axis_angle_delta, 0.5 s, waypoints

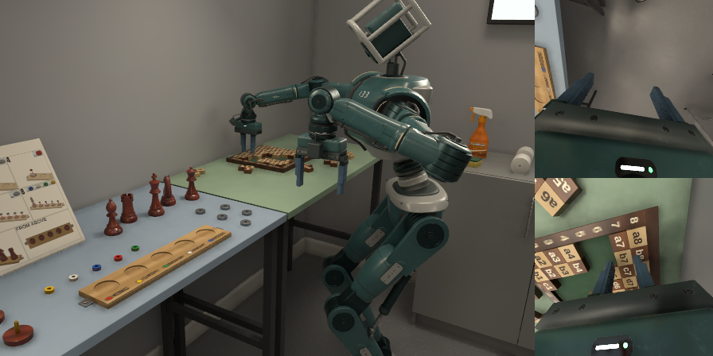R 518 -436 852, 0 0 -100, 87 -49 0, 34. L 271 434 996, 0 1 -100, -87 49 1, 99. Base. Camera 357 1549 1373, 4 -95 -31, -100 -4 2

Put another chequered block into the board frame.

right position: -11.5 -0.2 7.9; rotation: -0.03 0.01 1.00 26.4
left position: 3.9 -3.1 -11.3; rotation: -0.09 -0.03 1.00 6.1; gripper: 4.3
base: 0.0 0.0 0.0
